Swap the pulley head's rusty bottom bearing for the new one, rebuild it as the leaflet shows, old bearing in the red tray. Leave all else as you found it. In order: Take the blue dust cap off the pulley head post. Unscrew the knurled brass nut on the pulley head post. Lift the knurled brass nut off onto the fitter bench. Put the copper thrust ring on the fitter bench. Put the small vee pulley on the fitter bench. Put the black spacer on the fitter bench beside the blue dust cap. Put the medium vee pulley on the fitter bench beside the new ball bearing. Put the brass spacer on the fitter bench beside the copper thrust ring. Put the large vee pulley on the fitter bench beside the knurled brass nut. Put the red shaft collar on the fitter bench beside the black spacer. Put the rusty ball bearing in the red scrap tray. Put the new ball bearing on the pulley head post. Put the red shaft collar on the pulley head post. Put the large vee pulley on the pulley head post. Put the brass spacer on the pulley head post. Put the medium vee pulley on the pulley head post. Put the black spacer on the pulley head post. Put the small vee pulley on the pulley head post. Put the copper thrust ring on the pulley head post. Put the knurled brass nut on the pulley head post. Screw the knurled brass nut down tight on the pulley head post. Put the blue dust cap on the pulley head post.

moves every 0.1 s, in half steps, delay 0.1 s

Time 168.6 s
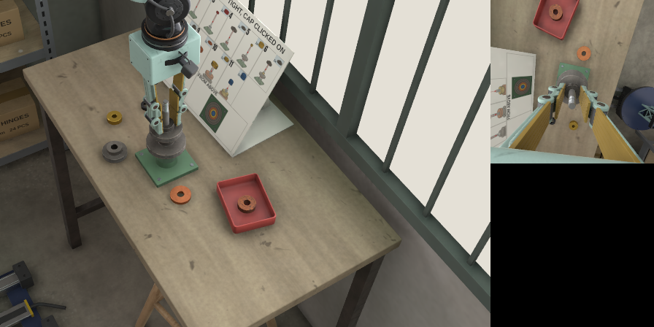C552 R479805522500600500420500440034e393643499

hold
hold
R500502500500500500517
hold
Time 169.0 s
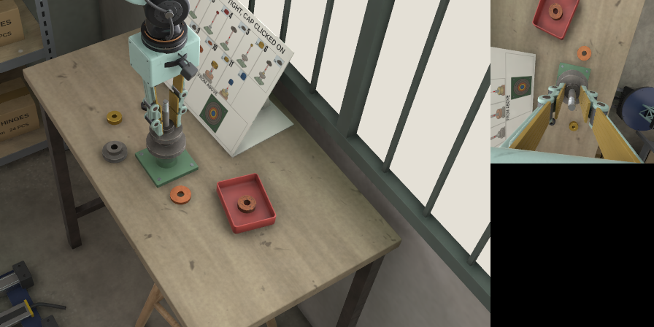C552 R479805522500600500420500440034e393643499

hold
hold
hold
hold
R500492500
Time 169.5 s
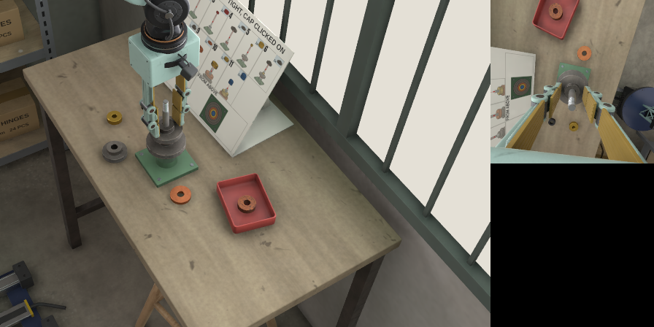C552 R479806522500600500420500440051e393643499

R500478500
R494468508
R485466521
R476482543
